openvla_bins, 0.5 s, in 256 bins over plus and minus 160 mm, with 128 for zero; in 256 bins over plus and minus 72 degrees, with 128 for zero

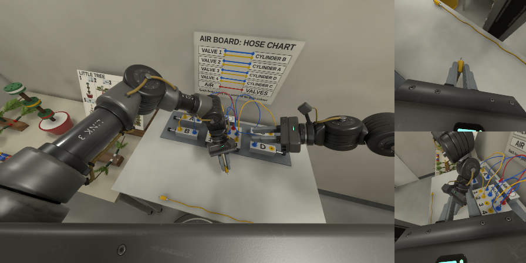R 205 11 481, -84 3 54, 34 -74 58, 28. L 124 155 603, 24 95 22, -97 25 -5, 14. Base. Head 0 53. Camera 651, 0 -61 -80

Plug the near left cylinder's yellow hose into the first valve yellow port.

128 128 128 128 128 128 64 106 78 98 156 197 111 0 128 128 128 128 128
